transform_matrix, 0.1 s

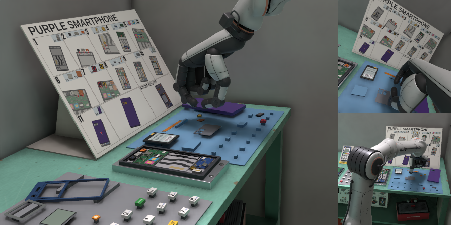R 663 -175 815, 1 13 -99, 98 -20 -1, 3, tips 25 49 153, 26 83 155, 9 62 104, -14 57 93, -30 56 84. Base. Camera 281 654 1098, 47 -83 -30, -88 -47 -5
matrix: 0.202 0.979 0.013 0.663 0.971 -0.202 0.127 -0.175 0.127 -0.012 -0.992 0.815; gripper: 0.003; thumb: 0.025 0.049 0.153; index: 0.026 0.083 0.155; middle: 0.009 0.062 0.104; ring: -0.014 0.057 0.093; little: -0.030 0.056 0.084
base: 0.000 0.000 0.000

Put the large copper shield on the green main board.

matrix: 0.224 0.974 0.037 0.670 0.964 -0.227 0.138 -0.195 0.143 0.005 -0.990 0.814; gripper: 0.006; thumb: 0.025 0.047 0.155; index: 0.025 0.087 0.157; middle: 0.009 0.062 0.106; ring: -0.015 0.057 0.094; little: -0.030 0.055 0.084
